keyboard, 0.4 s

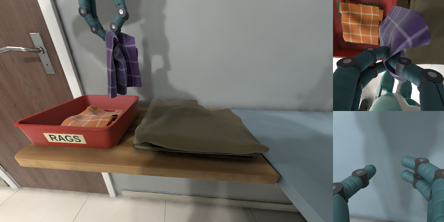R 480 9 113, 0 100 -1, -18 1 98, 36, tips 0 -27 146, 12 26 147, -12 26 147. L -137 -53 317, 1 100 0, 100 -1 -5, 0, tips 0 7 144, 12 -6 146, -12 -5 145. Base. Head 30 25. Camera 168, 0 42 91, 100 0 0

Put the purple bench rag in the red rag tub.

L> a48 f6 w8
